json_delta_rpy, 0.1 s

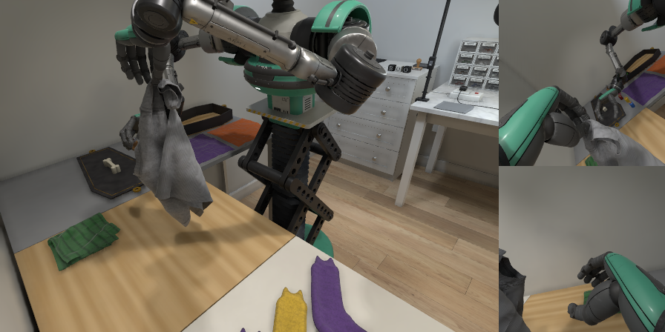R 479 -141 993, 52 71 -47, 85 -37 37, 44, tips 15 17 125, 21 76 126, 4 77 126, -13 76 121, -27 79 110. L 505 71 1207, -7 -40 -91, 18 89 -41, 0, tips 16 -44 122, 21 -57 126, 4 -54 124, -12 -51 122, -28 -53 109. Base. Camera 772 616 1330, -59 -63 -50, -71 70 -5

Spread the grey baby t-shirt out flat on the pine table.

{"right": {"position": {"x": -1.8, "y": 1.2, "z": -2.3}, "rotation": {"roll": 2.0, "pitch": 1.3, "yaw": 0.2}}, "left": {"position": {"x": -2.5, "y": -0.3, "z": -0.2}, "rotation": {"roll": 0.6, "pitch": -0.2, "yaw": -3.5}}}
